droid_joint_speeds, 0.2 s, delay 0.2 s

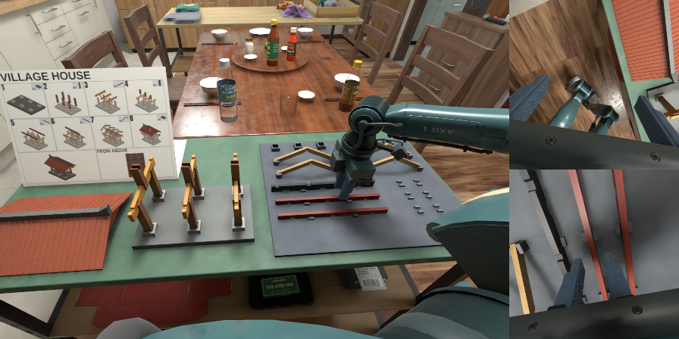R joints 70 82 -84 111 -97 78 -39, 374 -408 50, 1 0 -100, -93 37 0, 26. L joints 129 63 -111 107 -70 99 -103, 410 312 278, 1 1 -100, 58 -82 0, 110. Torso joints 314. Base. Head -26 43. Camera 104 -36 497, 66 -32 -68, -44 -90 0

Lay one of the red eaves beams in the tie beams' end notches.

[-0.09, -0.06, -0.05, -0.07, -0.06, -0.10, 0.01, 0.76, 0.00, 0.00, 0.00, 0.00, 0.00, 0.00, 0.00, 0.00, 0.000, 0.000, 0.000, 0.00, 0.00, 0.00]
